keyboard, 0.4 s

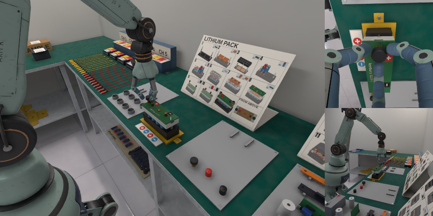R -76 376 635, 0 100 0, 99 0 10, 28, tips 0 -22 146, 19 11 147, -19 11 146. Base. Camera 490, -3 57 82, 100 5 0

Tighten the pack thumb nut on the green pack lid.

> q48
